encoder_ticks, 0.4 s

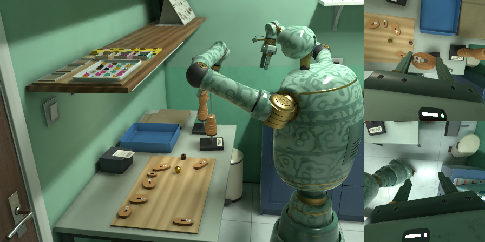R joints 118 70 -86 84 -121 130 -72, 481 -434 322, 11 23 -97, 70 -71 -9, 70. L joints 124 27 -93 103 -130 118 55, 508 115 321, 39 16 -91, 35 -94 -1, 59. Torso joints 316. Base. Camera -478 1397 843, 61 -70 -38, -77 -64 -5
3394,2840,1072,3003,670,3531,1231,70,3461,2351,985,3221,567,3393,2671,59,316,0,0,2048

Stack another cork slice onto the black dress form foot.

3394,2840,1073,3004,671,3531,1232,70,3491,2116,946,3009,532,3473,2795,54,316,0,0,2048
